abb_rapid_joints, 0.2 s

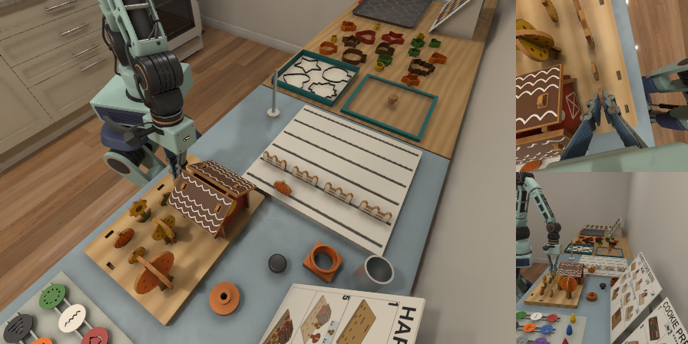R joints 49 10 1 135 -14 32 75, 232 -279 64, -5 -13 -99, -93 37 0, 7. Torso joints 335. Base. Camera 512 -628 609, -12 60 -79, 98 21 0
MoveAbsJ [49.2,10.0,1.0,134.9,-13.8,32.4,75.3], vmax, fine, tool0;
g_MoveTo 6.8;
Set_torso [334.7];
Set_base [0.0,0.0,0.0];

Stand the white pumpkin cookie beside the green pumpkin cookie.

MoveAbsJ [49.1,10.5,0.9,135.1,-14.1,31.7,75.6], vmax, fine, tool0;
g_MoveTo 6.9;
Set_base [-0.2,0.0,0.0];
